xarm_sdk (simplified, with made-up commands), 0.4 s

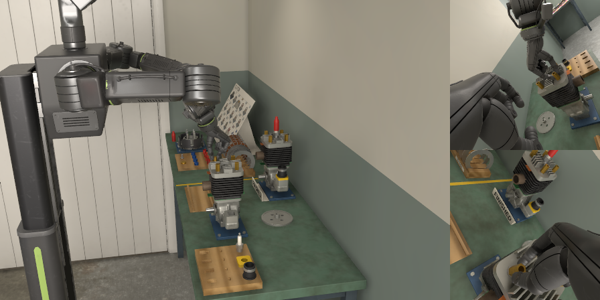R 453 35 235, -16 -5 -99, 91 38 -17, 2, tips 12 29 104, 14 49 105, 5 37 54, -8 34 49, -18 34 43. L 447 228 313, 12 -29 -95, -35 88 -31, 18, tips 14 -18 90, 14 -60 91, 5 -36 62, -8 -34 55, -18 -32 50. Base. Camera 230 -1392 776, 17 93 -34, 98 -18 -2
right.set_servo_cartesian([453.0, 34.6, 235.2, -170.3, -0.7, 112.4])
right.set_gripper_position(20)
right.move_thumb(12.1, 28.6, 104.3)
right.move_index(13.6, 48.9, 105.5)
right.move_middle(5.3, 37.2, 53.7)
right.move_ring(-8.0, 33.6, 48.5)
right.move_little(-18.0, 34.1, 43.3)
left.set_servo_cartesian([447.2, 227.8, 313.4, -162.0, 0.2, -158.2])
left.set_gripper_position(189)
left.move_thumb(13.8, -17.9, 90.3)
left.move_index(14.0, -60.4, 91.5)
left.move_middle(5.2, -36.5, 62.1)
left.move_ring(-8.4, -34.1, 55.3)
left.move_little(-18.2, -32.5, 49.8)
base.move(0.0, 0.0, 0.0)

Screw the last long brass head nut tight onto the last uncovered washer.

right.set_servo_cartesian([452.2, 32.9, 235.2, -170.8, -0.2, 54.9])
right.set_gripper_position(0)
right.move_thumb(15.2, 46.1, 98.2)
right.move_index(16.2, 31.8, 98.5)
right.move_middle(5.3, 38.0, 53.0)
right.move_ring(-9.0, 35.3, 47.0)
right.move_little(-17.7, 34.0, 43.3)
left.set_servo_cartesian([447.2, 228.0, 313.4, -162.0, 0.2, -158.2])
left.set_gripper_position(194)
left.move_thumb(13.8, -17.8, 90.3)
left.move_index(14.1, -60.1, 91.4)
left.move_middle(5.2, -36.5, 61.7)
left.move_ring(-8.4, -34.2, 55.3)
left.move_little(-17.4, -32.7, 50.1)
